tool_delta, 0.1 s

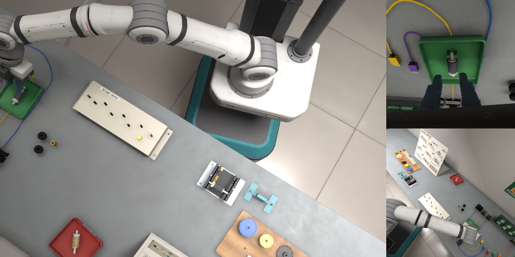R -544 1099 370, -29 90 -32, 87 10 -48, 27. Camera 1169, 0 98 21, 100 0 0

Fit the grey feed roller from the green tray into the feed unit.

R501501505500500500500
